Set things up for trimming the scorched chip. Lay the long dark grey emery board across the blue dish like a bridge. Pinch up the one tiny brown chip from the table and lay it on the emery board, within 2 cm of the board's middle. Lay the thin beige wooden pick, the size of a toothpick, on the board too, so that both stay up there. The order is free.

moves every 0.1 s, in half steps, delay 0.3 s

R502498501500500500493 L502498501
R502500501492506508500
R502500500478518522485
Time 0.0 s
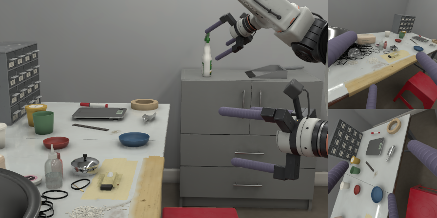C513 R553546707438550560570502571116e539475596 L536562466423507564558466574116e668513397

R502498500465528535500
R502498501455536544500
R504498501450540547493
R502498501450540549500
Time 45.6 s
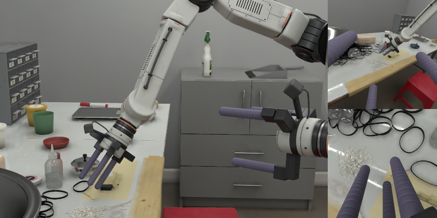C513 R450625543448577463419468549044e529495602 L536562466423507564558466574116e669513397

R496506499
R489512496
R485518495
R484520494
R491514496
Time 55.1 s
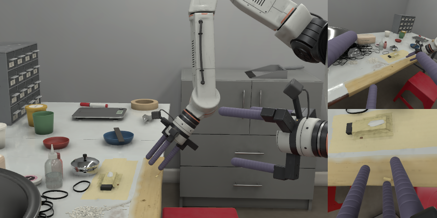C513 R492625585437577487445468577044e538481614 L536562466423507564558466574116e668513397

R487516499
R489516498
R494510499
R498504500
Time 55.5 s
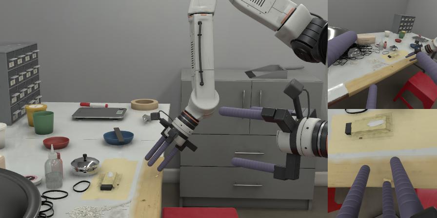C513 R491627585437577488445467577044e536483614 L536562466423507564558466574116e668513397

R502504501
R502506501
hold
hold
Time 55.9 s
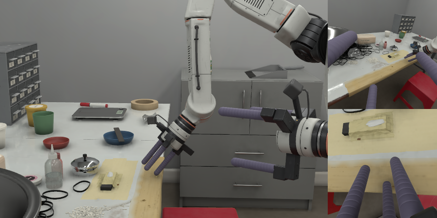C513 R489630585437577488445468577044e535485614 L536562466423507564558466574116e668513397

hold
R502502508498504500500
R500502516498508500500
R499502529500514500500e498502492
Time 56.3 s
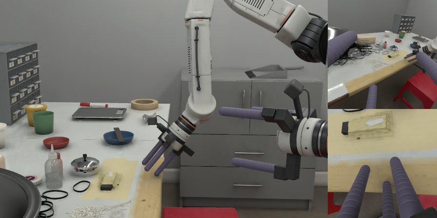C513 R489630585437577488445467577043e535486614 L536562466423507564558466574116e668513397

R498502542500520500500e497500488
R498502550500526500500e498502492
R499504558502530500500
R500502562502532500500
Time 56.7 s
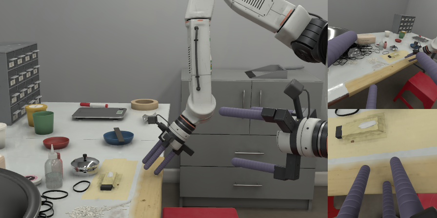C513 R489630590436576493453468583043e535485614 L536562466423507564558466574116e668513397

R500502562500532500500
R502504561500532500500
R504502561502530500500
R506502560502530500500e496502493
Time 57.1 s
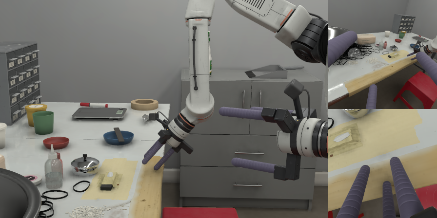C513 R488630602436577508474468591043e535485615 L536562466423507564558466574116e668513397

R504502559500532502500e494506493
R506502560500532502500e498504499
R506502560500530500500
R506502558502530500500
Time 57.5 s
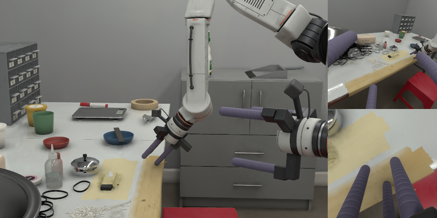C513 R489630615440577523496468595043e535485616 L536562466423507564558466574116e668513397

R506502558502532500500
R508502558500530500500
R508502558500530500500
R512502557502532500500e495506495
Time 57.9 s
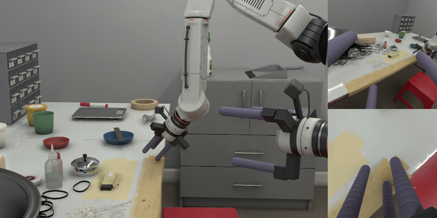C513 R491630627447577537518468593043e536485617 L536561466423507564558466574116e668513397

R512502557502530500500e495506495
R510502551502526500500
R508502543502524500500
R507502531500518500500
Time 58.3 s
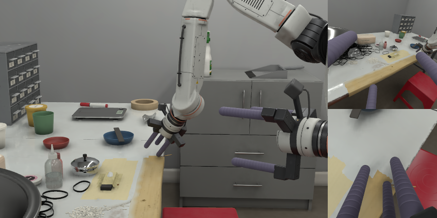C513 R493630639457577548539468586043e536485619 L536562466423507564558466574116e668513397

R505502521500510502500
hold
R501502506
hold
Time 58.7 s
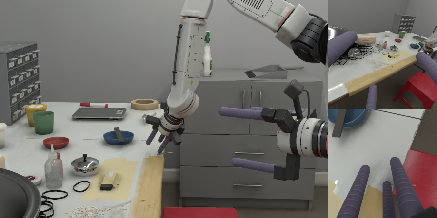C513 R494630646464577553551469580043e537485621 L536562466423507564558466574116e668513397

hold
R500500502
R500496502
R502488500501498498500
R505484497505496495487
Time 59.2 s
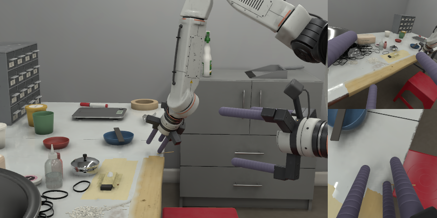C513 R494630646464577553551468580043e537485621 L536562466423507564558466574116e668513397

R511488495510490489500
R515494494514484482500
R519500491516480480500
R520504491515480478500e485506438
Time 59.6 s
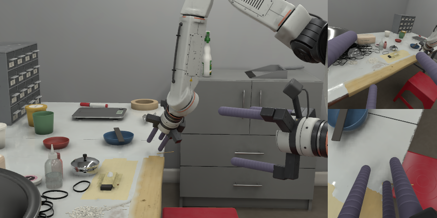C513 R495628646466576555546463581031e537483618 L536561467423507564558466574116e668513397

R521504493517480477500
R521502493517480477500
R521502493517480477500
R521502493517480477500
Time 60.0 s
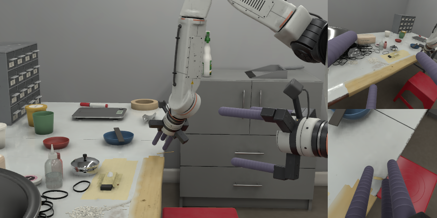C513 R499629644470574559526446580031e534484605 L536562466423507564558466574116e668513397

R521504493517480477500
R519502493517480477500
R519502493517480477500e496518441
R519502495515480478500e497520443
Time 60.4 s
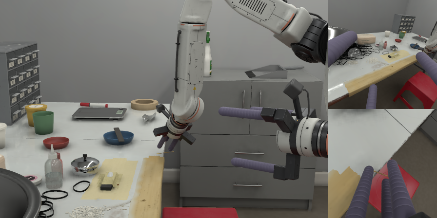C513 R503630642473571565503433574031e532487592 L536562466423507564558466574116e668513397

R516502496512484483500
R512500497509490487500
R506500501504494493500
R502500501
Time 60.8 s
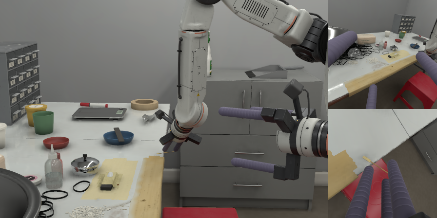C513 R507630641474568569481426565031e532491581 L536562466423507564558466574116e668513397

hold
hold
R503504505500500500484
R504510509
R505512511
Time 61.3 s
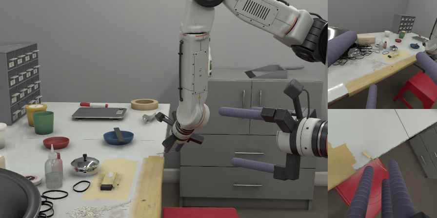C513 R508630641474567570477426563031e532491579 L536562466423507564558466574116e668513397

R505514511
R502514510
R499510506
R499508504
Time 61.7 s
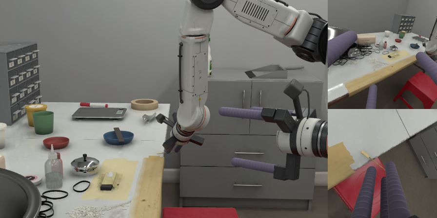C513 R508633642474567570477426563015e530494581 L536562466423507564558466574116e668513397

R499510506
R499508506
R501504504
R500500502
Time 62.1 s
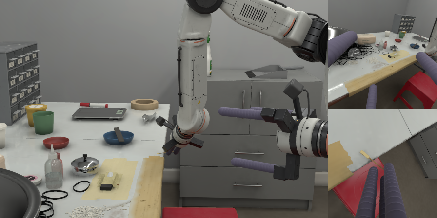C513 R508635643474567570477426563015e529496581 L536562466423507564558466574116e668513397

hold
hold
hold
hold
R500502502
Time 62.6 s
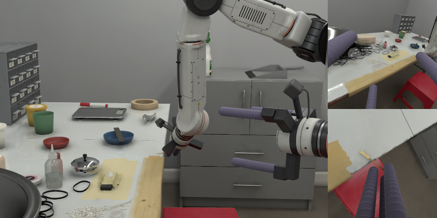C513 R508636644474567570477426563015e529497582 L536562466423507564558466574116e668513397

R499504504
R499506506
R498506509
R500506508
R501504506
R501500504
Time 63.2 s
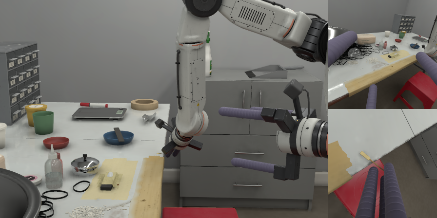C513 R507638645474567570477426563015e528499583 L536562466423507564558466574116e668513397

hold
R500498502500500500486
hold
hold
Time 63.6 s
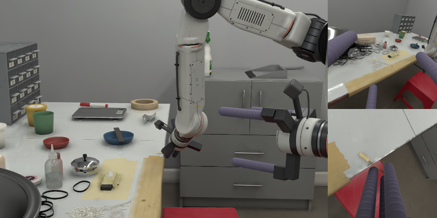C513 R507638646474567570477426563015e528499583 L536562466423507564558466574116e668513397

hold
hold
hold
hold
hold
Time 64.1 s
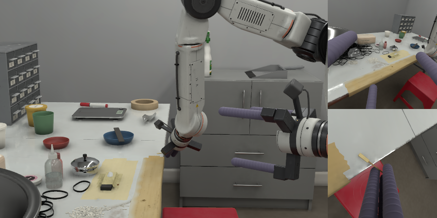C513 R507638646474567570477426563008e528499583 L536562466423507564558466574116e668513397

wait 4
R502500500
hold
hold
hold
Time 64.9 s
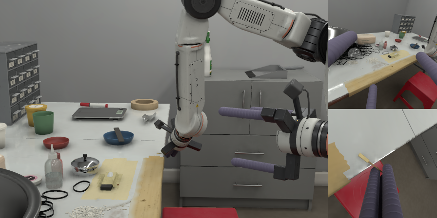C513 R507638646474567570477426563008e528499583 L536562466423507564558466574116e668513397

R500494502
R500488502
R500480502
R499474502
R488470503e511478493
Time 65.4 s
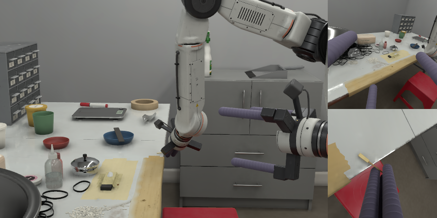C513 R507637646474567570476426563008e528498583 L536562466423507564558466574116e668513397

R477472506e511480493
R465474510e508484500
R458478512
R462482511
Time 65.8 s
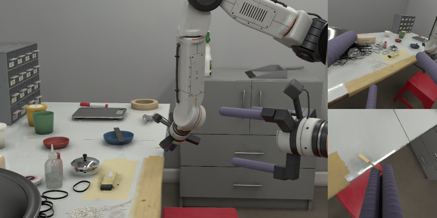C513 R504631646474567570477426563008e530493583 L536562466423507564558466574116e668513397

R474488510
R487494505500500502500
hold
hold
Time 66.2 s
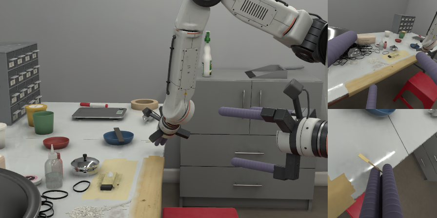C513 R495628648475567570476426563008e531491584 L536562466423507564558466574116e669513397

R502498501
R500498502
R499498502500498498500
R495498505499494496500
R489496507501488496500
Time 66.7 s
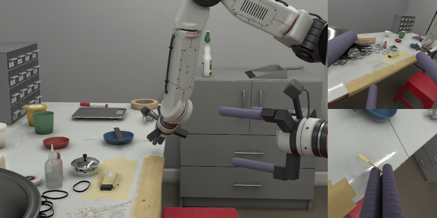C513 R495627649474567570477425563008e531491584 L536562466423507564558466574116e669513397

R485494508501484494500
R482492510502478491500
R477490514502474489500
R473490515501470487500
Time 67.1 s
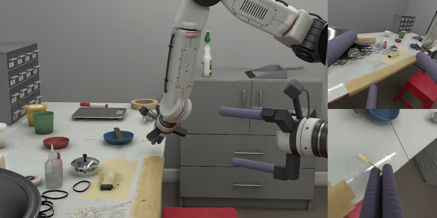C513 R493627649473567569472426561008e531490585 L536562466423507564558466574116e669513397

R469488516503468487500
R469488516503466487500
R469488516503466487500
R469488516503466487500
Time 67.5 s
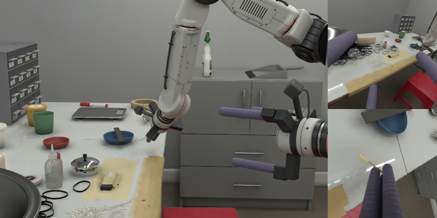C513 R487625652465569563452429551008e532488588 L536562466423507564558466574116e669513397

R469490516503466485500
R471492517503466485500
R471490517503468487500
R471492517503468487500
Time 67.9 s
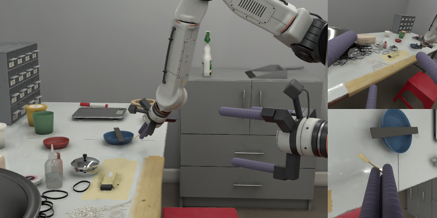C513 R479623656457572554433434534008e533486595 L536562466423507564558466574116e669513397

R471494517503466485500
R472494519503466485500
R472494519501466487500
R474496519501466487500
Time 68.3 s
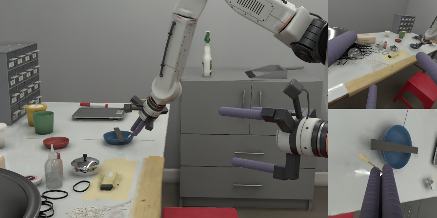C513 R472622659453576544419442513008e534484605 L536562466423507564558466574116e669513397

R474496521503468485500
R476494518503470487500
R479494513502474489500
R484496512502478491500
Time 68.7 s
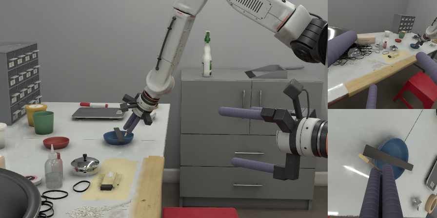C513 R466621664452581533413452490008e537483618 L536561467423507564558466574116e669513397

R488496509502482493500
R493496506501488494500
R495496505499492496500
hold
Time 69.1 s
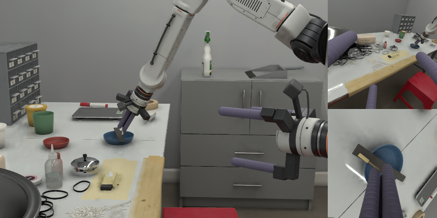C513 R461621667453584526413460472008e539484627 L536562467423507564558466574116e668513397

hold
hold
hold
hold
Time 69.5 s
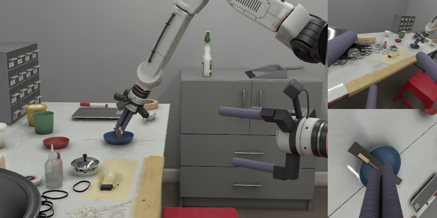C513 R460621668454586523413462468008e540485629 L536561467423507564558466574116e668513397

R502496500
R501496498
hold
R504496499
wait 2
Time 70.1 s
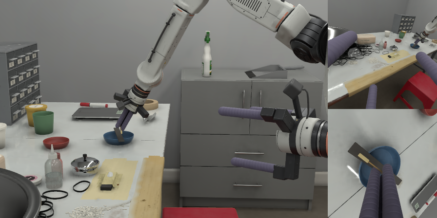C513 R460620668454586523413462468008e540485629 L536562467423507564558466574116e668513397

R502506500
R500516500500498500500
R500520500
R502520500
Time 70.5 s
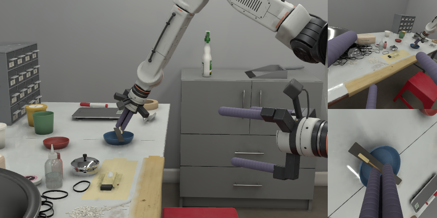C513 R460621667454586523413462468008e540485629 L536561467423507564558466574116e668513397

R502514500
R502506500
hold
hold
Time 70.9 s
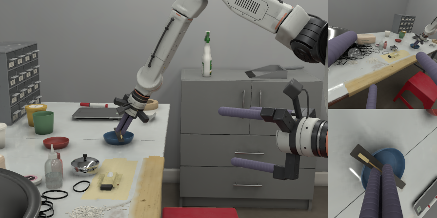C513 R460625668454586523414462467008e538488630 L536562467423507564558466574116e668513397

hold
R502496500500500500510
R502496500500500500508
hold
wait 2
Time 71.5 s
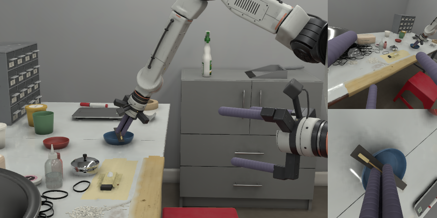C513 R460626667454586523414462467008e538489630 L536561467423507564558466574116e668513397

hold
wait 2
R502494500
R502486500
R504468499500500502540
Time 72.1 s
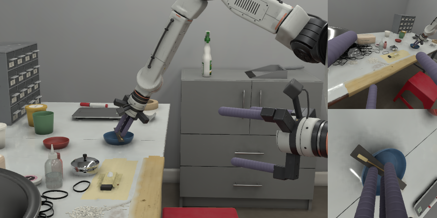C513 R460626667454586523414462467016e538489630 L536562467423507564558466574116e668513397

R506448499500500500540
R506440499500500500540
R506446499500500500540
R505464497500500500538
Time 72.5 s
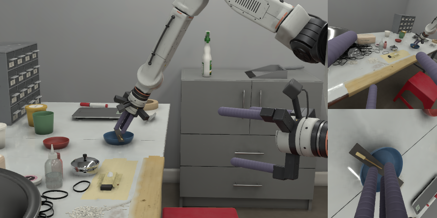C513 R460621667453585523414462467016e539486630 L535562467423507564558466574116e668513397

R504484499
hold
hold
hold
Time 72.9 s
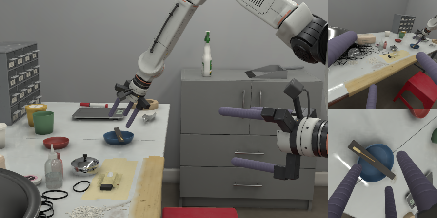C513 R461611667453586523414462467070e544478628 L536561466423507564558466574116e668513397

R502498493498502500474
R505498485497506503500
R506498474495510503500
R506498466493512504500
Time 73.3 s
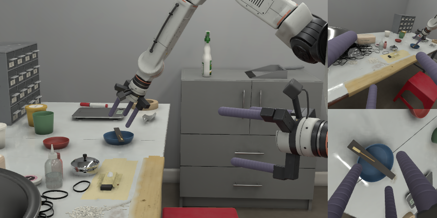C513 R461612667454586522413461468070e544478627 L536562467423507564558466574116e668513397

R510498454489518507500
R512498446485522508500
R512498438483524508500
R512500429481526509500
